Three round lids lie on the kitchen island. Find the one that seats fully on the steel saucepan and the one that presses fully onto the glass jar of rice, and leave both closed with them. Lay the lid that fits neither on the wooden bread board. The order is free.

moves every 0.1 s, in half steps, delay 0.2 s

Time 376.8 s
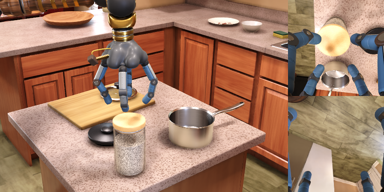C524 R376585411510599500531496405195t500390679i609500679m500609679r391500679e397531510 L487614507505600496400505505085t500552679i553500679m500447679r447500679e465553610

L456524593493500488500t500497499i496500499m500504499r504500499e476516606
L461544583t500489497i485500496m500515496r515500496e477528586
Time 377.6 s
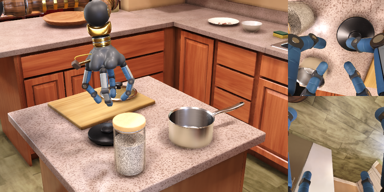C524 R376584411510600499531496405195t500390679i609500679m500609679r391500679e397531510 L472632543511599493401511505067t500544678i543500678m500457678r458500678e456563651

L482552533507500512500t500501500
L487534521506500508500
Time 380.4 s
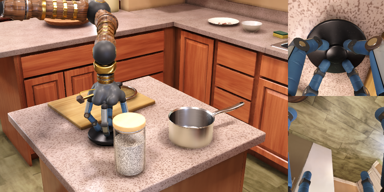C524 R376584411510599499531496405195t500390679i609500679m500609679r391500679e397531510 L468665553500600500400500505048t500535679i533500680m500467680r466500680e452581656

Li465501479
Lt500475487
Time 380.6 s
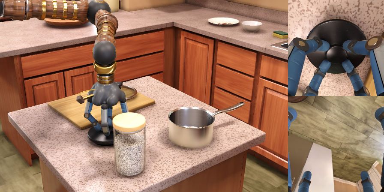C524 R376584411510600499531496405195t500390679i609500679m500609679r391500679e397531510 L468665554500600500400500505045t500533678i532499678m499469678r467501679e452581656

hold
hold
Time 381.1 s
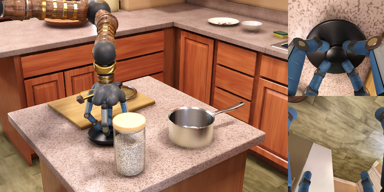C524 R376584411510599499531496405195t500390679i609500679m500609679r391500679e397531510 L468665554500600500400500505044t500533678i532499678m499469678r467500678e452581656

L487444521
L475448550e479464543
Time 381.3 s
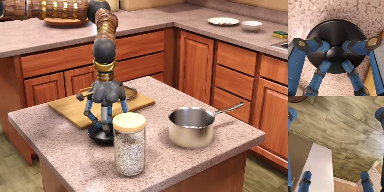C524 R376584411510600499531496405195t500390679i609500679m500609679r391500679e397531510 L468662554500600500400500505044t500533678i532499678m499469678r467500678e452580656

L463460578
L456470595
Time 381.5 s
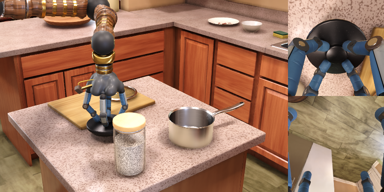C524 R376585411510600499531496405195t500390679i609500679m500609679r391500679e397531510 L466656557500600500400500505044t500533678i532499678m499469678r467500678e451577659

L456476597i465503479
L456484597e431482578
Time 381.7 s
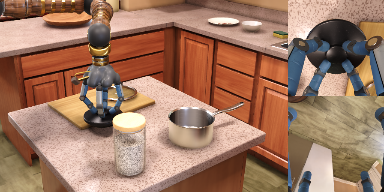C524 R376585411510599499531496405195t500390679i609500679m500609679r391500679e397531510 L462652567500600499400500505044t500533678i532499678m499469678r467500678e446573667

L456496595
L459512589
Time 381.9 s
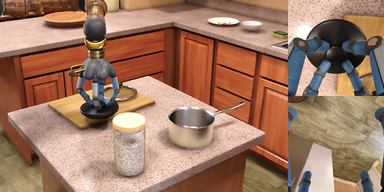C524 R376584412510599499531496405195t500390679i609500679m500609679r391500679e397531510 L457650578500600499400500505044t500533678i532500678m499469678r467500678e438572678

L463526578502500500500
L472536560
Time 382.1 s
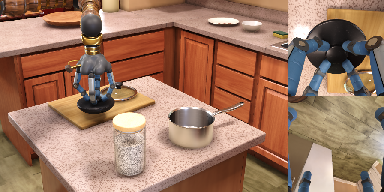C524 R376584411510599499531496405195t500390679i609500679m500609679r391500679e397531510 L453650589500600499400500505044t500533678i532500678m499469678r467500678e429570687

L479540543e460514526
L487534525e481508511
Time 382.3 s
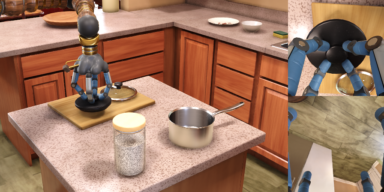C524 R376584411510599499531496405195t500390679i609500679m500609679r391500679e397531510 L449654597500600500400500505044t500533678i532500678m499469678r467500678e420571695

L492522508e496510500
L496510498
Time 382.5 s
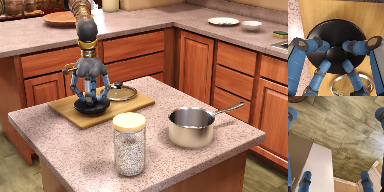C524 R376584412510599499531496405195t500390679i609500679m500609679r391500679e397531510 L448658601500600500400500505044t500533678i532500678m499469678r467500678e415573698

hold
hold
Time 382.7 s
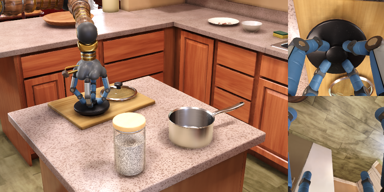C524 R376584411510600499531496405195t500390679i609500679m500609679r391500679e397531510 L447661601500600500400500505044t500533678i532500678m499469678r467500678e414574699

hold
Lt500487494i481502491m501518491r520499491
L498496500t500499500i499500500m500501500r501500500
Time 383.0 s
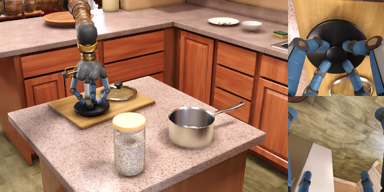C524 R376585411510600499531496405195t500390679i609500679m500609679r391500679e397531510 L447661601500600500400500505044t500533678i532500678m499469678r467500678e414574699

L498494500t500501500i501500500m500499500r499500500
L498494500t500501500i501500500m500499500r499500500
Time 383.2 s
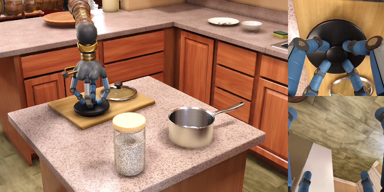C524 R376584412510599499531496405195t500390679i609500679m500609679r391500679e397531510 L447661601500600500400500505045t500533678i532500678m499468678r467500679e414574699

Lt500502499i501500499m500499499r499500499
Lt500502499i502500499m500498499r498500499
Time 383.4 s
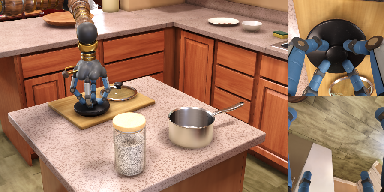C524 R376584411510599499531496405195t500390679i609500679m500609679r391500679e397531510 L448660601500600500400500505049t500535679i534500679m499466679r465500679e414574699

Lt500508500i509500500m500491500r492500500
Lt500506500
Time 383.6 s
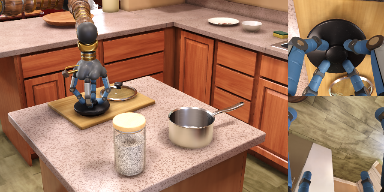C524 R376584411510599499531496405195t500390679i609500679m500609679r391500679e397531510 L448660601500600500400500505050t500536678i534500679m499466678r464500679e414574699

Lt500504501
L496496498i502500500m501498500r498500500
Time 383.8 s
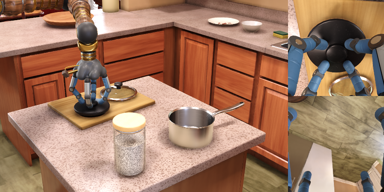C524 R376584411510599499531496405195t500390679i609500679m500609679r391500679e397531510 L448660601500600500400500505059t500541678i539500678m499461678r461500679e414574699

L496488498
L498478500r501500500
